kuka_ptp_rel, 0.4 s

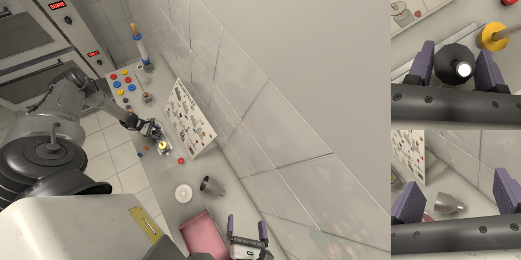R joints -46 -6 6 140 59 -49 115, 251 -155 394, 77 54 -35, 57 -82 0, 94. L joints 35 63 -116 74 -138 -30 5, 266 436 128, 38 -57 -73, -83 -56 0, 55. Torso joints 677. Base. Head 45 69. Camera 200 40 1010, 26 26 -93, 71 -71 0

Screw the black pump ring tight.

L: PTP_REL {A1 6.49, A2 -2.95, A3 -8.57, A4 -4.22, A5 -13.21, A6 -5.15, A7 4.53}
L: GRIP(70.0)
